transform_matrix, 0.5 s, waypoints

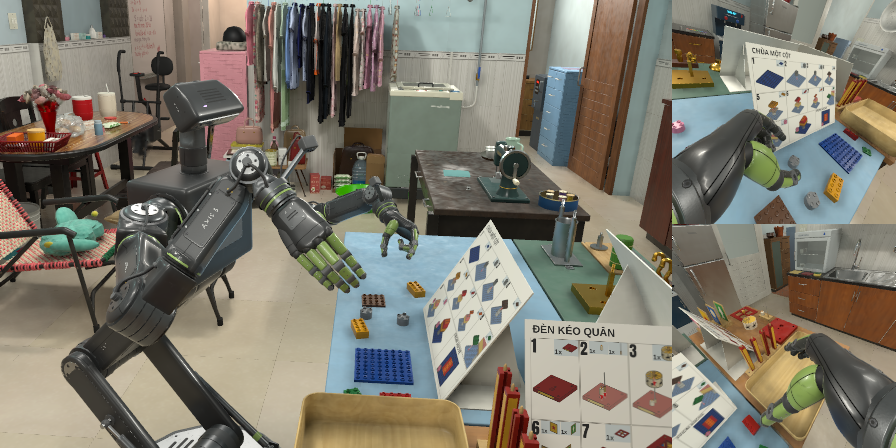R 528 -294 353, 50 41 -76, 64 -77 1, 96, tips 15 -12 123, 21 106 124, 4 106 125, -13 107 122, -28 104 102. L 467 254 154, 6 -79 -61, -100 -2 -7, 33, tips 15 -12 125, 15 -78 125, 7 -44 74, -10 -40 66, -21 -39 59. Base. Camera 850 -1145 739, -35 88 -33, 92 38 3
right matrix: 0.582 0.643 0.498 0.528 0.493 -0.766 0.412 -0.294 0.646 0.006 -0.763 0.353; gripper: 0.096; thumb: 0.015 -0.012 0.123; index: 0.021 0.106 0.124; middle: 0.004 0.106 0.125; ring: -0.013 0.107 0.122; little: -0.028 0.104 0.102
left matrix: -0.044 -0.997 0.058 0.467 -0.612 -0.019 -0.791 0.254 0.790 -0.071 -0.610 0.154; gripper: 0.033; thumb: 0.015 -0.012 0.125; index: 0.015 -0.078 0.125; middle: 0.007 -0.044 0.074; ring: -0.010 -0.040 0.066; little: -0.021 -0.039 0.059
base: 0.000 0.000 0.000

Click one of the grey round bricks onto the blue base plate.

right matrix: 0.582 0.643 0.497 0.528 0.493 -0.766 0.412 -0.293 0.646 0.005 -0.763 0.353
left matrix: -0.200 -0.968 -0.151 0.445 -0.703 0.249 -0.666 0.220 0.683 -0.027 -0.730 0.109; thumb: 0.015 -0.014 0.125; index: 0.015 -0.080 0.125
